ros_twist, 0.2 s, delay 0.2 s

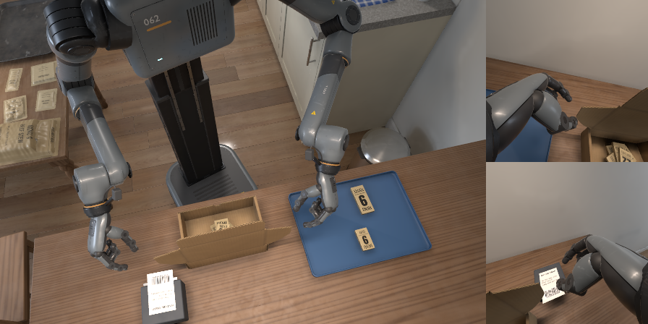R 440 -371 237, 52 34 -79, 55 -83 0, 20, tips 17 22 124, 26 71 125, 6 44 75, -13 40 67. L 569 93 226, -3 -71 -71, -99 -10 14, 19, tips 17 -21 123, 26 -71 125, 6 -43 75, -13 -40 66. Base. Camera 786 -188 1147, -43 21 -88, 48 87 -3

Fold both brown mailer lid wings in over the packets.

right_twist: {linear: {x: 0.030, y: 0.059, z: -0.038}, angular: {x: 0.30, y: 0.13, z: 0.05}}
right_gripper: {position: 0.019}
right_thumb: {thumb_x: 0.000, thumb_y: 0.000, thumb_z: 0.000}
right_index: {index_x: 0.000, index_y: 0.000, index_z: 0.000}
right_middle: {middle_x: 0.000, middle_y: 0.000, middle_z: 0.000}
right_ring: {ring_x: 0.000, ring_y: 0.000, ring_z: 0.000}
left_twist: {linear: {x: 0.010, y: -0.029, z: -0.026}, angular: {x: 0.00, y: 0.23, z: 0.38}}
left_gripper: {position: 0.019}
left_thumb: {thumb_x: 0.000, thumb_y: 0.000, thumb_z: 0.000}
left_index: {index_x: 0.000, index_y: 0.000, index_z: 0.000}
left_middle: {middle_x: 0.000, middle_y: 0.000, middle_z: 0.000}
left_ring: {ring_x: 0.000, ring_y: 0.000, ring_z: 0.000}
cmd_vel: {linear: {x: 0.000, y: 0.000}, angular: {z: 0.00}}
